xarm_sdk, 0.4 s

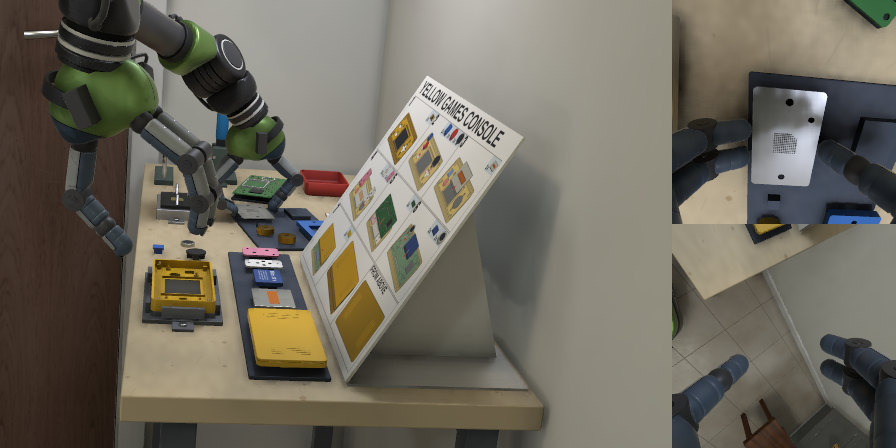R 455 -121 189, 44 10 -89, 90 -3 44, 59, tips 0 -38 145, 12 38 147, -12 38 147. L 338 616 10, 2 1 -100, 86 50 2, 48, tips 0 33 129, 12 -32 130, -12 -32 131. Base. Camera 761 -966 443, -17 95 -26, 97 20 9
right.set_servo_cartesian([455.2, -121.1, 189.1, 154.0, -5.8, 90.9])
right.set_gripper_position(400)
right.move_thumb(0.0, -38.5, 145.1)
right.move_index(11.5, 37.9, 146.6)
right.move_middle(-11.5, 37.9, 146.6)
left.set_servo_cartesian([337.8, 615.7, 10.0, 178.6, 0.0, 120.2])
left.set_gripper_position(326)
left.move_thumb(0.0, 33.4, 129.2)
left.move_index(11.5, -31.8, 130.5)
left.move_middle(-11.5, -32.3, 130.7)
base.move(0.0, 0.0, 0.0)

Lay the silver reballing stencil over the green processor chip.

right.set_servo_cartesian([455.3, -120.9, 189.0, 153.9, -5.9, 90.9])
right.set_gripper_position(401)
right.move_thumb(0.0, -38.8, 145.1)
right.move_index(11.5, 38.8, 146.4)
right.move_middle(-11.5, 38.8, 146.4)
left.set_servo_cartesian([337.8, 615.7, 9.0, 178.6, -0.1, 120.1])
left.set_gripper_position(257)
left.move_thumb(0.0, 28.4, 129.2)
left.move_index(11.5, -27.3, 130.5)
left.move_middle(-11.5, -27.8, 130.7)
